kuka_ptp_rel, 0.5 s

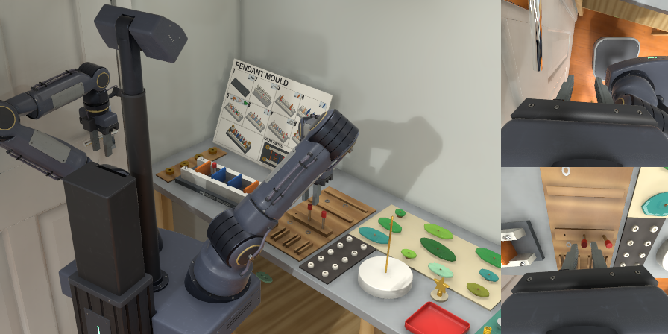R joints 21 31 37 103 -43 64 42, 448 -192 91, 0 0 -100, -9 -100 0, 25. L joints -21 -37 -21 125 -32 91 -1, 182 341 214, 0 0 -100, -9 -100 0, 40. Torso joints 476. Camera -1077 -991 1236, 71 47 -52, 55 -84 0

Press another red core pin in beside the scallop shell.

R: PTP_REL {A1 -0.15, A2 2.07, A3 -1.78, A4 1.24, A5 -2.12, A6 -3.03, A7 1.27}
L: GRIP(40.4)
